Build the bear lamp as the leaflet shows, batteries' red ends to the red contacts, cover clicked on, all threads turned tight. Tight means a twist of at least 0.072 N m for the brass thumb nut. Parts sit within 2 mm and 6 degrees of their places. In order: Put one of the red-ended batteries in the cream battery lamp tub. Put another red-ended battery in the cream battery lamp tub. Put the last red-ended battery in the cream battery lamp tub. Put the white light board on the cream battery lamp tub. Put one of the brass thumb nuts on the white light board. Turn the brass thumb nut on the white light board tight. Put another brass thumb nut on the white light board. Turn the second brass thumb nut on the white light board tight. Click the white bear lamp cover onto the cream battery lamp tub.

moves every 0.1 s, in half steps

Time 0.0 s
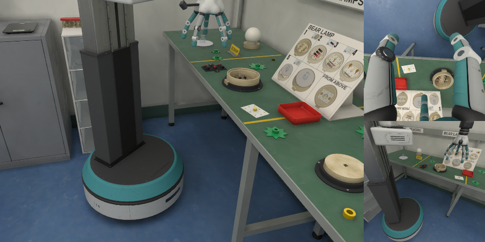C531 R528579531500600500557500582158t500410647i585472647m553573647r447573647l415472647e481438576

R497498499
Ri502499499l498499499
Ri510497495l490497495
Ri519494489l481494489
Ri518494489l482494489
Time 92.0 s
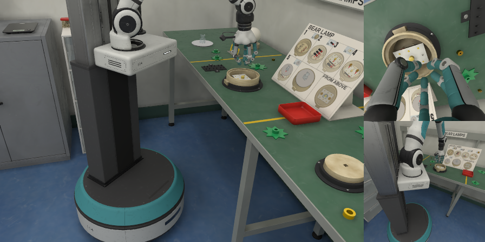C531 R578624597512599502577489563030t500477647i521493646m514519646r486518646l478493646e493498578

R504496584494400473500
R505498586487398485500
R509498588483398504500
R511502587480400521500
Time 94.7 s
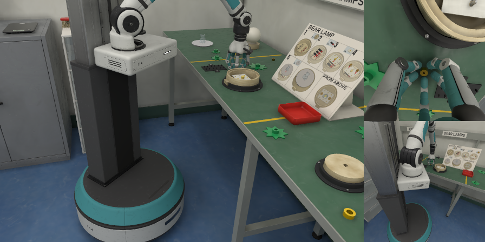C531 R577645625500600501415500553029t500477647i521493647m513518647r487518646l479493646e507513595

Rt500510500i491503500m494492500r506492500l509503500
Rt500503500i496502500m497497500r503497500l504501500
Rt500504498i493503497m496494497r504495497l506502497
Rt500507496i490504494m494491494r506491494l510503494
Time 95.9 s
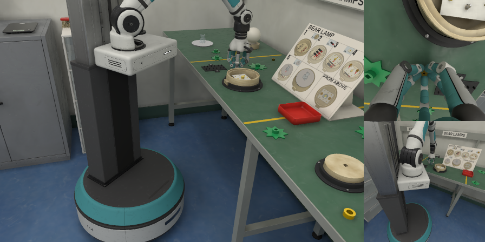C531 R577641625500600501416500553013t500486646i513496645m509512646r491512646l486495646e505511594

R495410486501494497500
R492414457503480486500
R490432422506464477500
R488460397502454484500
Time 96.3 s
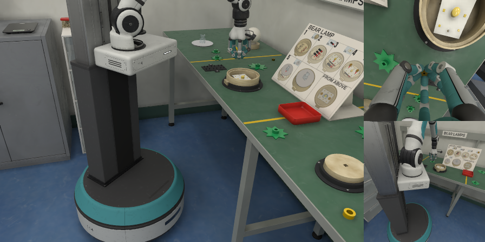C531 R576624616510599503409508541013t500486646i513496645m509512646r491512646l486495646e493500586

R490486389493450500500i493502497m495493496r504492496l508503495
R493514401490454514500t500507496i492502496m495492495r504491495l509503494
R494532420490464521500t500508496i490502495m494491494r505490494l511504494
R497544453493478514500t500509495m493490493r506490494l511504494
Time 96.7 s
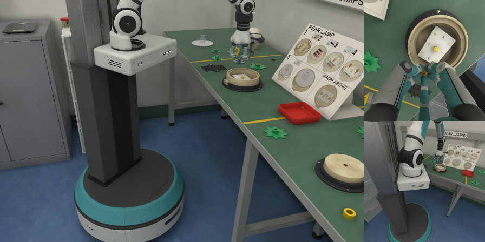C531 R574626595502600501400502509013t500486646i513496645m509512646r491512646l486495645e495499579

R498546482t500507496i492502495m494492494r505492495l509504495
R496538498t500506497i494502497m496494496r503493496l507503496
R496526501
R498512501
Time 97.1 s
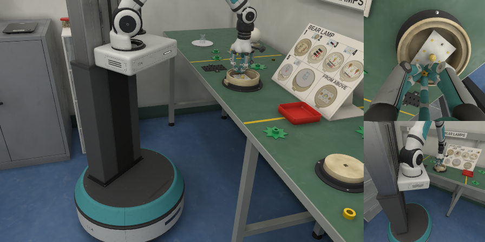C531 R574634593500600500400500505013t500486646i513496645m509512646r491512646l486495646e500503579

R498504501
hold
R497498499
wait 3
R499500498502500499500
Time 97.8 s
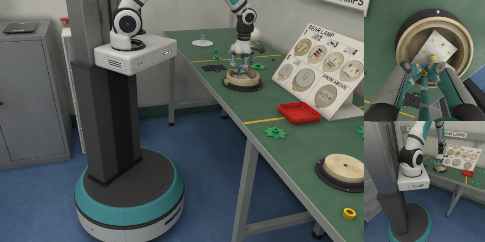C531 R574635593500600500400500506013t500486646i513496645m509512646r491512646l486495646e500503579

R499502498
R497504499
R498504501
R497504499
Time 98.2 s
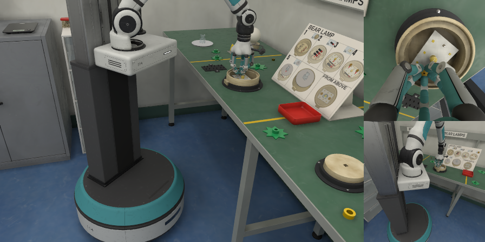C531 R575636593500600500400500506013t500486646i513496645m509512646r491512646l486495646e501504579

hold
hold
Ri493501497m496494497
hold
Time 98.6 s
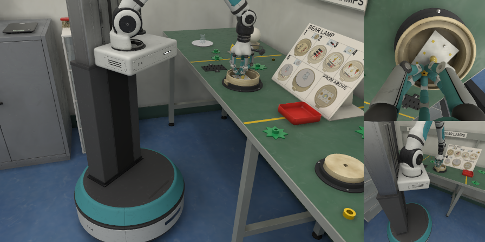C531 R575637593500600500400500506013t500486646i513496645m509512646r491512646l486495646e501504579

hold
R500498500
hold
hold
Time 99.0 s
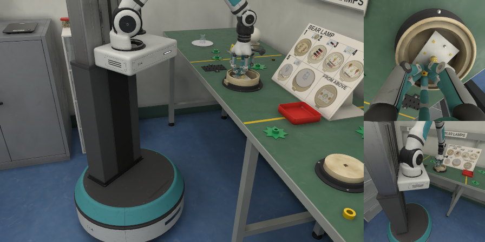C531 R575637593500600500400500506014t500486646i513496646m509512646r491512646l486495646e501504579

R498498501
R497498502
R494498502
hold
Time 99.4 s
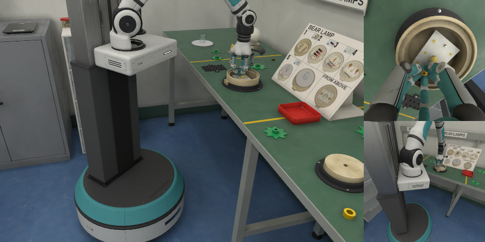C531 R575637593500600500400500506014t500485646i513496646m509512646r491512646l486495646e501504579

R494498499
R495498496
R497498495
R499498496
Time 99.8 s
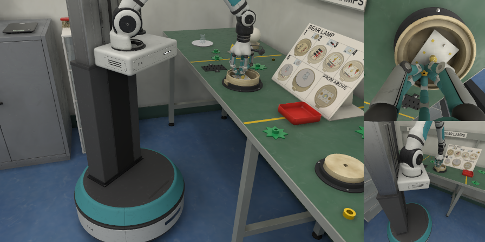C531 R574637593500600500400500506013t500485646i513495646m509512646r491512646l486495646e501504579

R501498497i493501496r503494497
R502498499
R501498502
R498496501
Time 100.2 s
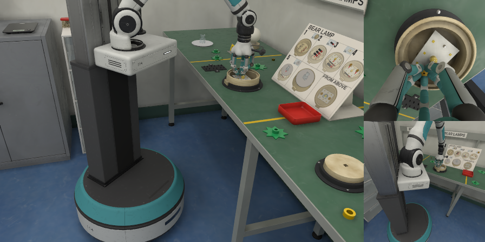C531 R575637593500600500400500506014t500486646i513495645m509512646r491512646l486495646e501504579

R496496501
hold
hold
hold
R500498500
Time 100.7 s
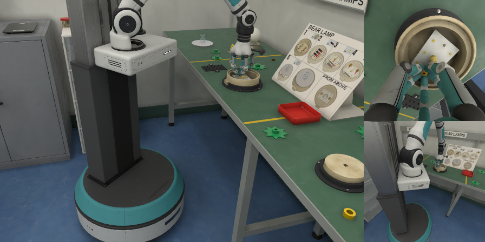C531 R575636593500600500400500506014t500486646i513495645m509512646r491512646l486495646e501504579

R503498501
R501498502
R497498502
R495498503
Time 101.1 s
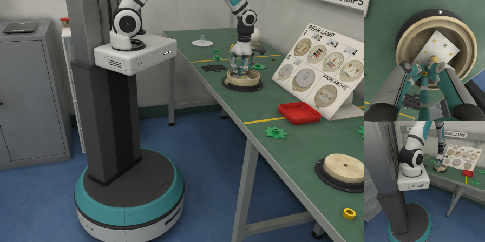C531 R575636594500600500400500506014t500486646i513495645m509512646r491512646l486495646e501504579

R494498502
R493498500
R493498500
R494498499
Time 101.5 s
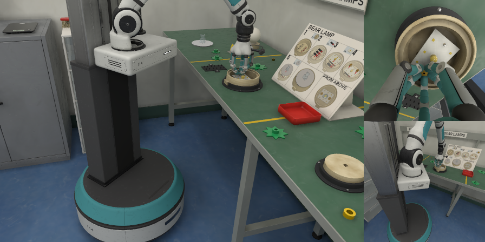C531 R574636594500600500400500506014t500486646i513495645m509512646r491512646l486495646e501504579

R495498496
Ri493502496m495495496r503493496
R497498495
R498498494
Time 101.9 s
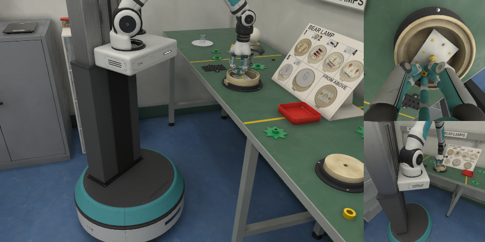C531 R574636593500600500400500506014t500486646i513496645m508512646r491512646l486495646e501504579

hold
R501498497
R502498499
R502498499
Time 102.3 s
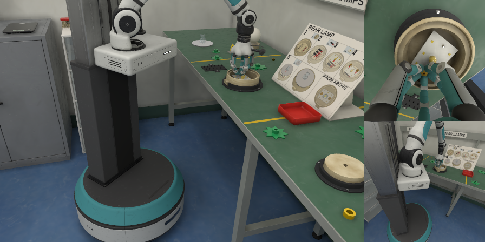C531 R575636593500600500400500506014t500486646i513496645m508512646r491512646l486495646e501504579

R503498501
R501498502
R499498503
R495498503
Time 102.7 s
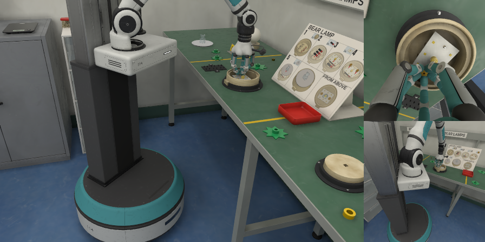C531 R575636593500600500400500506014t500486646i513496645m508512646r491512646l486495646e501504579

R494498502
R493498500
Ri494501497m497494497l508504496
hold
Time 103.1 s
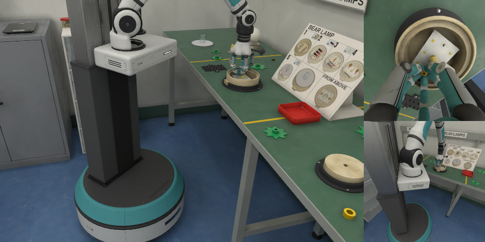C531 R575636593500600500400500506014t500486646i513496645m508512646r491512646l486495646e501504579

hold
Rt500503498i497500498m498497498r502497498l504502497
Rt500499500i499500500m499500500r500499500l500499500
Ri501500500m500501500r499500500l499500500
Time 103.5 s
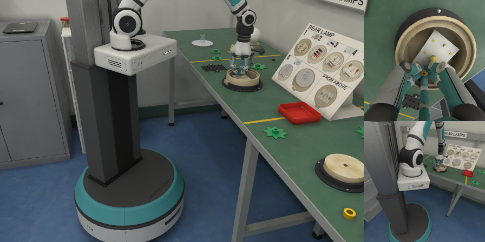C531 R575636593500600500400500506015t500484646i513495646m509513646r490513646l485495646e501504579

Rr499500500l499500500
Rt500499500m501501500r499501500l499500500
Ri501499500l499500500
Rt500498500i502499500m501502500r498502500l498499500
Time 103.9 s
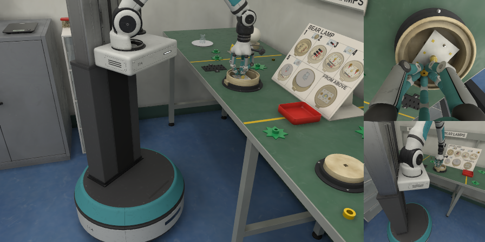C531 R575636593500600500400500506018t500483646i515495646m510514646r490513646l484494646e501504579

hold
Rr498502500
Rr498502500
Rr498503500
R497496499l499500500
R497494499
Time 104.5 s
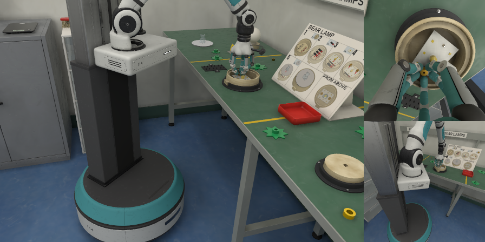C531 R575636593500600500400500506021t500482646i516495646m510515646r488515645l482494646e501504579

R498492501
R498490501i501500500r500500501
R497488499t500499500i502500500m501500500r501499501
R497490499m501501500
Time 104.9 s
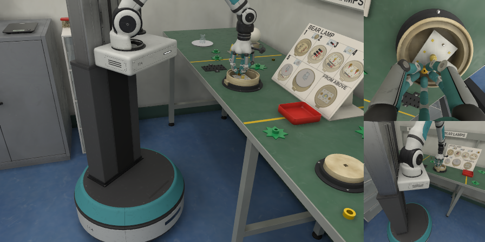C531 R575634593500600500400500506022t500482646i517495646m511515646r487516646l482494646e500503579

Rt500498500r501500500l499500500
Ri502499501m501501500
Rl499500501
hold
Rt500503500i497501500m498497500r502498500l502501500
Rt500504500i495501500m498496500r503496500l505502500
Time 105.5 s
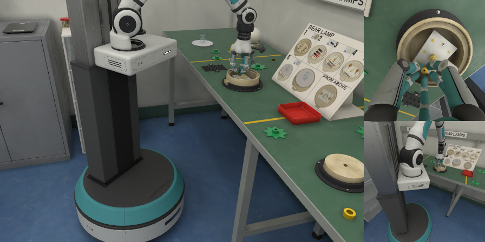C531 R575634593500600500400500506022t500481646i518494647m511515646r489515646l482494647e500503579

Rt500504500m498496500
Rt500504500i495502500m497496500r503496500l505501500
Rt500504500m497497500r503496500l504501500
Rt500501499i497501498m498498498r502497498l504501498
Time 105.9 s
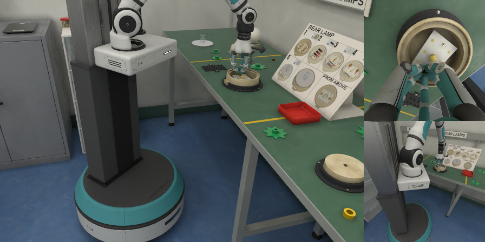C531 R575634593500600500400500506011t500486646i513496647m508511647r492511647l487496647e500503579

Rt500508496i488504493m493490493r507490493l513504493
Rt500502500i499500500m499499500r500499500l501500500
Rt500506498i491503496m495493496r505492496l509503495
Rt500501500i498501499m499498499r501498499l502501499
Rt500500501i501500501m500501501r500501501l499500501
Rt500501499i499501499m499499499r501499499l502501499
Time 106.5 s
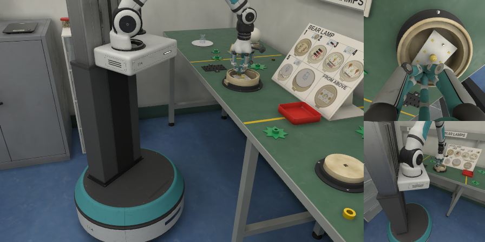C531 R575634593500600500400500506010t500487647i512496647m507511647r493510647l488496647e500503579

Rt500503498i497501498m498497498r502497498l504501498
Rt500501500i500500501m500500501r500500501l499500500
Ri501500501m500500501r500500501l499500501
hold
R497502499
R497508499
R497508499500524500500
R497506499500564500500
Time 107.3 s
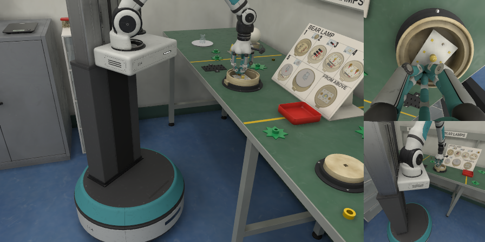C531 R575635593500600500401500512009t500487647i512496647m508510647r493510647l488496647e500503579

R497506499500594500500
R499504498500604500500
R499504498500606500500r499500500
R499504498500606500500l500500499
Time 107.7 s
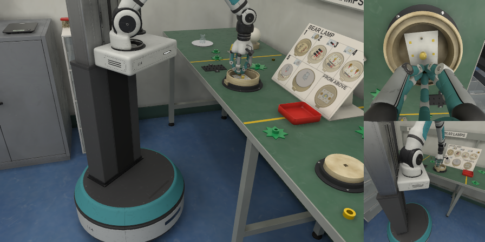C531 R575635593500600500433500574009t500487647i512496647m508510647r494510647l488496647e500504579

R497504499500606500500
R497504499500608500500m498499499
R499504498499608498500
R499504498499606498500l501500500
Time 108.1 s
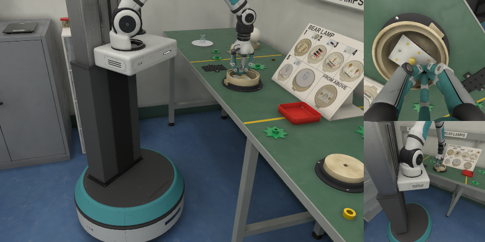C531 R574635593501600500505500600009t500487647i512496647m508510647r493510646l488496646e500503579

R499504498500606500500m497500499
R499504498500606500500
R499504498500606500500r498500501
R499504498500606500500t500501499i499500499
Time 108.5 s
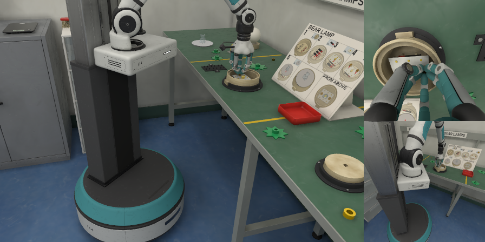C531 R574635594500600499573500568008t500487647i512496647m508510646r493509646l488496647e500504579

R499504498500606500500
R499504498500606500500
R497504499502606499500t500502499i499501499m497500500
R497504499500608500500
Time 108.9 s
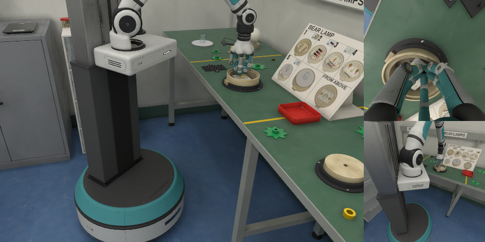C531 R575635594500600500600500497008t500487647i512496646m507509646r493509646l488495647e501504579

R498504497500608500500i499501500r499501501l501501500
R498504497500606500500
R496504498500606500500
R496504498500606500500t500503499l502502499
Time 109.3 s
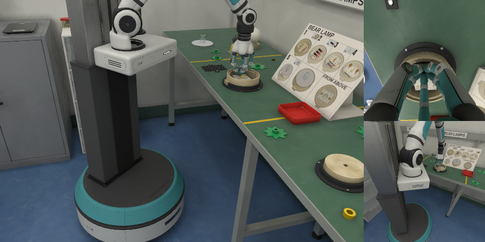C531 R575635594500600499569500428009t500487647i512496647m507509647r492509647l488496647e501504579

R496504498500606500500r500501501
R496504498500606500500
R496504498500608500500m498501499r500501500
R496504498500608500500t500501500
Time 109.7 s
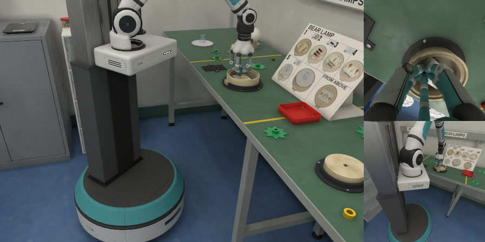C531 R575635594500600500498500400008t500488647i512496647m507510647r492510647l488496647e501504579

R496504498500606500500
R496504498500606500500t500500499
R496504498500606500500t500500499l503501498
R496504498500606500500m498499500
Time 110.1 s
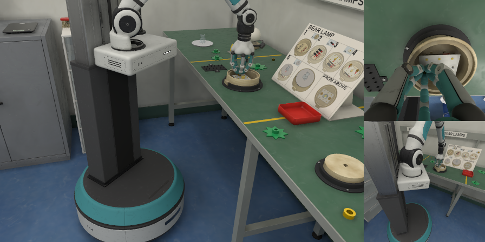C531 R575635593500600500429500430009t500488646i512496647m507511646r492511647l488497647e501504579

R497504499500580500500r501499500
R497504499500538500500
hold
Rl503500499
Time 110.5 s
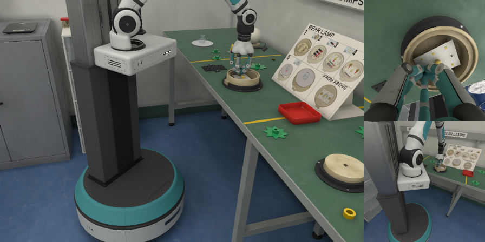C531 R575635593500600500409500460009t500487646i512496647m507510647r493511647l488497646e501504579

hold
R497500499t500501500r501499499
R497494499
R497492499500474500500m499499499r501498499l502500499
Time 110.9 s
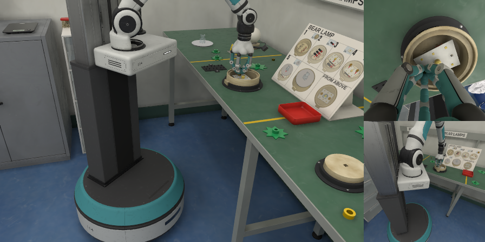C531 R575635593500600500409500459009t500487647i512496647m507510647r493511647l489496646e501504579

R497494499500432500500m500499500r500499500l501500500
R497496499500404500500l499500500
R496498498502396499500
R497498499502394499500
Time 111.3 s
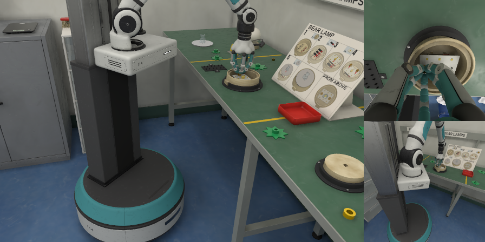C531 R575635593500600500449500414009t500488647i512496647m507510647r492510647l488496647e500503579

R497498499500394500500r501499499
R497498499500396500500l501500500
R497498499500394500500
R497498499500392500500
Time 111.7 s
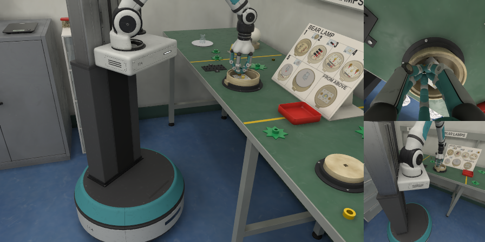C531 R575635593499600500524500403009t500488647i512496647m507510647r492510647l488496647e500503579

R497498499500392500500
R497498499500394500500
R497498499500394500500
R497498499500394500500
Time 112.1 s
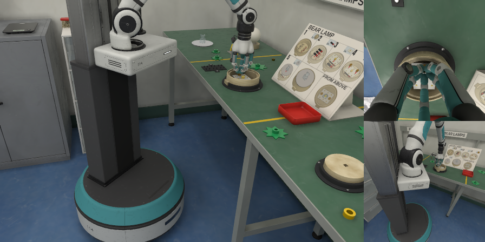C531 R575635593500600499586500449009t500488647i512496647m507510647r492510647l488496647e500503579

R497498499500394500500
R497498499500396500500
R497498499500396500500
R498498501500394500500
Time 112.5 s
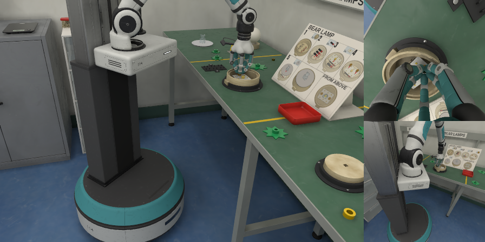C531 R574635593500600499597500524009t500488647i512496647m507510647r492510647l488496647e500503579

R498496501500394500500
R497496499500396500500
R497498499500396500500
R499498498500394500500
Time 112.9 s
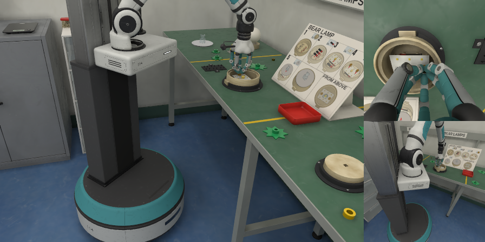C531 R574634593500600499553500585009t500488647i512496647m507510647r492510647l488496647e500503579

R499498498500394500500
R497498499500396500500
R497498499500396500500
R497498499500396500500
